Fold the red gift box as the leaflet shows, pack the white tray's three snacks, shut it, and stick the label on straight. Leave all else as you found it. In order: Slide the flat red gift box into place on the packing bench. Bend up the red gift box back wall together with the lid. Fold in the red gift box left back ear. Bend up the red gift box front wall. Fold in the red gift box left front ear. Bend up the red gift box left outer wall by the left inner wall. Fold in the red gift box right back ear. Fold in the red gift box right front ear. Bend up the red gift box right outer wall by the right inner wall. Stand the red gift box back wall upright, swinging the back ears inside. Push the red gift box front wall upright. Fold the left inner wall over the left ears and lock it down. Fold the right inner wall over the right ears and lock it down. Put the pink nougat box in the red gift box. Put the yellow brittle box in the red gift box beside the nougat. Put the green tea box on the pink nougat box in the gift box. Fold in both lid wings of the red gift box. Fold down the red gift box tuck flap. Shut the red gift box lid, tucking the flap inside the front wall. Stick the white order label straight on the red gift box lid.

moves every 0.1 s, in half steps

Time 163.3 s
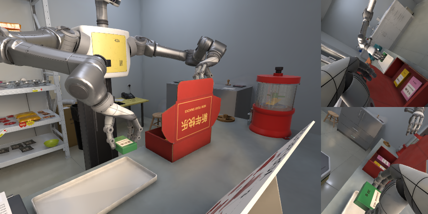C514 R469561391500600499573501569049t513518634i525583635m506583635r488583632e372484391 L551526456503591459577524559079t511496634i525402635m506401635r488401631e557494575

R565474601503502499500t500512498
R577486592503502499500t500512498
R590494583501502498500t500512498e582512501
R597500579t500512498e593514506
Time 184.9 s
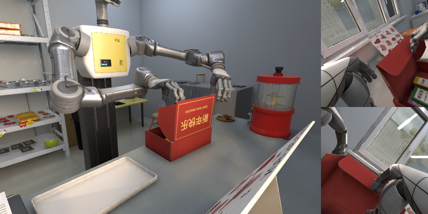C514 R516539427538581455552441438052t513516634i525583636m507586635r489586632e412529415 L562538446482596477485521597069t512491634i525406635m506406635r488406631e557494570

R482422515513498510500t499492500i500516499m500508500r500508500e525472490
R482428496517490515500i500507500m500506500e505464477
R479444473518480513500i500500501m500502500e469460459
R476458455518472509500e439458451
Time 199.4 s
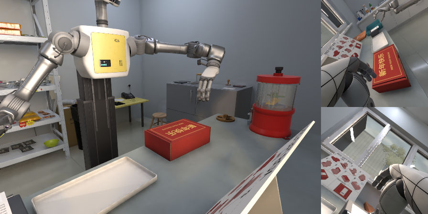C514 R400552339562556445542417463065t512510634i525591635m507592635r489592632e331552455 L554540466500600500550500587077t511496634i525403636m506402635r488402631e560481573

R483562478484502483500
R503542495492504490500
R504514500
R501500503500502500500
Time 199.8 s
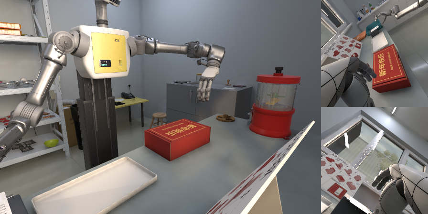C514 R398560336565547441535412468065t512510634i525591635m507592635r489592632e343559456 L554540466500600500550500587077t511496634i525403636m506402635r488402631e560481573

hold
hold
hold
R502496501 L501500503
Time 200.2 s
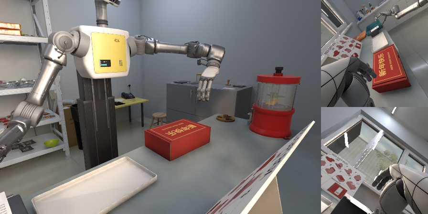C514 R398560336565547440535412468065t512510634i525591635m507592635r489592632e343559456 L554540466500600500550500587077t511496634i525403636m506402635r488402631e560481573

L502500504
R501496503
hold
R501498503
hold
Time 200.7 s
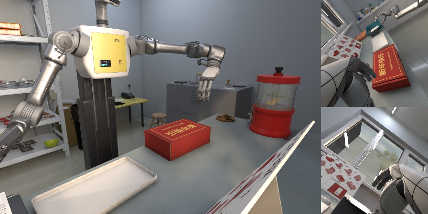C514 R398560336565547440535412468065t512510634i525591635m507592635r489592632e343559456 L555541466500600500550500587077t511496634i525403636m506402635r488402631e560481573

R503508499497500498500t501503500i500496500m500496500r500497500
R506524494493500493500t501506500i500492500m500493500r500493500
R511536490490500489500t502509500i500490500m500490500r500490500
R515538488492500490500t502511500i500489500m500490500r500489500
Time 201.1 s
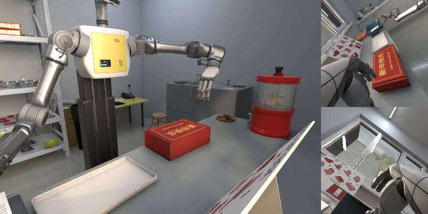C514 R400566334568540438530409473049t513517634i525582635m507583635r489584632e350561454 L555541466500600500550500587077t511496634i525403636m506402635r488402631e560481573

R517528487494500494500t502510500i500489500m500489500r500489500
R518512485t502510500i500494500m500495500r500494500
R519502484498500499500t500503500i500496500m500495500r500494500
R519500484t500503500i500497500m500496500
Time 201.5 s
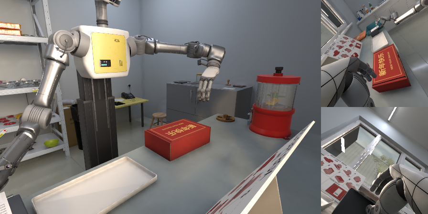C514 R404569331568538437528407475032t515527634i525574635m507576635r489575632e357561450 L555541466500600500550500587077t511496634i525403636m506402635r488402631e560481573

R515498488i500499500m500499500
R506498494t501510498i500495499m500498499
Rt500502500i500499500m500499500
Rt500505499i500498500m500497500
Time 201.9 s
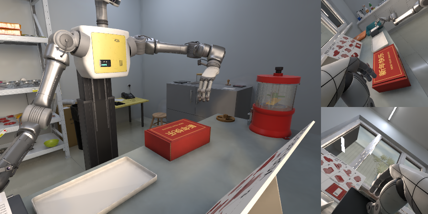C514 R406569329568538437528407475023t516532634i525570635m507572635r489573632e359560448 L555541466500600500550500587077t511496634i525403636m506402635r488402631e560481573

Rt501511497i499494499m500495499
Rt500498500i500501500m499500500
Rt499496501i500501500m500499500r500497500 Lt500498500i500501500m500502500r500502500
Rt499497502i501499501m500497501r500494500 Lt500499500i500499500m500501500r500504500
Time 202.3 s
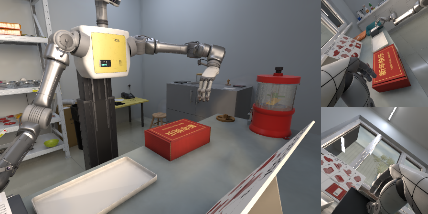C514 R406569329568538437528407475021t516532634i525570635m506570635r489571632e358560448 L555541466500600500550500587076t511495634i525403636m506403635r488403631e560481573

Rt500501501i500497501r500494500 Lt500494500i500503500m500502500
Rt500503500i500497500m500495500r500494500 Lt500499500i500501500r500501500
Rt501504500i500495500m500495500r500494500 Lt500499500i500500499r500501500
Ri500495500m500495500r500494500 Lt500494500i500503500m500503500
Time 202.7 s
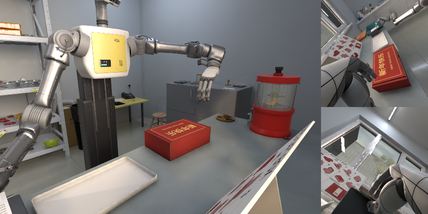C514 R406569329568538437528407475012t516536634i525565635m506563636r489563632e358560448 L555541466500600500550500587072t511493634i525404635m506405635r488406631e560481573

Rt500503500i500495500m500495500r500494500 Lt500499500i500501500m500501500
Rt501503501i500495500m500495500r500494499 Lt500497500i500503500m500501500
Rt501503501i500495500m500495500r500495499 Lt500502500i500501500
Rt501504500i500495500m500495500
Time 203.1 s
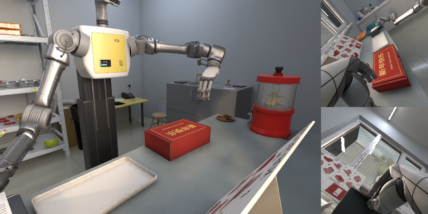C514 R406569329568538437528407475002t517540635i525558636m506558636r489556631e358560448 L555541466500600500550500587068t512490634i525407635m506406635r488406631e560481573

Rt501506500i500495500m500499500
Rt500503499i500499499m500499499r500498500 Lt500501500
Rt501508497i499496498m500497498r500496500
Rt501512495i498493496m500494497
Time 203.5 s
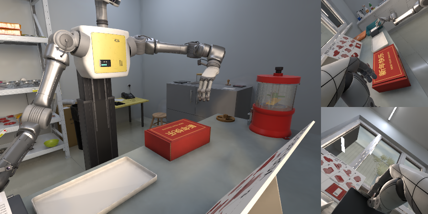C514 R406569329568538437528407475000t517541634i525557635m507557636r489554632e358560448 L555541466500600500550500587069t512491634i525407635m506406635r488406631e560481573

Rt501515495i498492497r500498499
Rt501515495r500498499
Rt501515495
Rt501514495
Rt501513495r500497499
Rt501513495
Rt501513495
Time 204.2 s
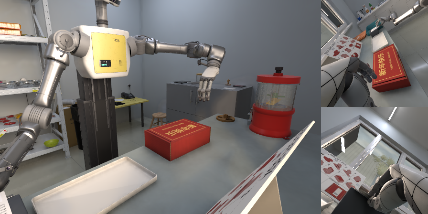C514 R406568329568538437528407475000t517543634i525556635m507557635r489554631e359560448 L555541466500600500550500587069t512491634i525407635m506406635r488406631e560481573

R501492503t501513496
R501482503t501513496e504500500
R496472507t501513495
R488464512t501513495r500496498
